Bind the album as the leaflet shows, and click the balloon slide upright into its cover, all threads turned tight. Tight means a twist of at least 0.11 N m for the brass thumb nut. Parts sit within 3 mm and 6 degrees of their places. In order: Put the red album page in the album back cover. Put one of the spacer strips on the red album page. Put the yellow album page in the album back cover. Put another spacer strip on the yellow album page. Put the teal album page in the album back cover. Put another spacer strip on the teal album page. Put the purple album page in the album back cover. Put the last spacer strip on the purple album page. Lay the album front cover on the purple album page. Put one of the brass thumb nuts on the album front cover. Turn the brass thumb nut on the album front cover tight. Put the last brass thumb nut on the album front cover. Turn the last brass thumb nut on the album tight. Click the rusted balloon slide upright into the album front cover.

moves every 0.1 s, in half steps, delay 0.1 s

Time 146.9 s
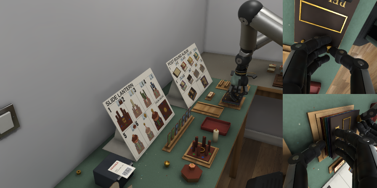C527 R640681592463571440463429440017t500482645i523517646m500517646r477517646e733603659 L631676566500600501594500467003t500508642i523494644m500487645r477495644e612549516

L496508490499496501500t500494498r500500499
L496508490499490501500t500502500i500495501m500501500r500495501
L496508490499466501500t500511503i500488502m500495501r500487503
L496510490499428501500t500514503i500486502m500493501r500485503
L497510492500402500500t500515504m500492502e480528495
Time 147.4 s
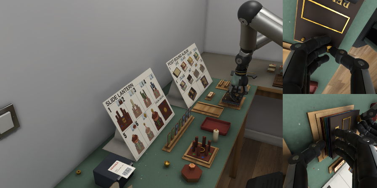C527 R640681592463571440463429440017t500482645i523517646m500517646r477517646e733603659 L631676566500600501599500486006t500510641i523487646m500486646r477488646e610551515

L500510494500392500500t500516505m500495501e479530496
L503510497500390500500t500517505m500498500r500498500e480534498
L503512500500390500500t500518505e480536498
L501504499499410501500t500507502
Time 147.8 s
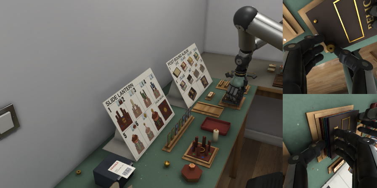C527 R640682592463571440463429439017t500482645i523517646m500517646r477517646e733603659 L630678565500600500579500561026t500523645i523480646m500480647r477480647e606556513

L500500497500452500500t500501500
Lt500498500
Lt500497500
Lt500496500
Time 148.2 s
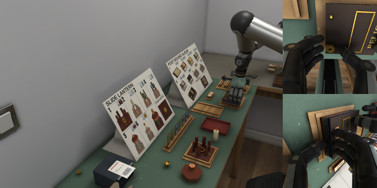C527 R640681592463571440463429440017t500482645i523517646m500517646r477517646e733603659 L631678565501600501556499583028t500526646i523480646m500480646r477480647e604558512

Lt500496499
Lt500495499i500503500m500503500r500503500
Lt500493499i500505500m500505500r500505500
hold
Lt500495500i500505500m500505500r500505500
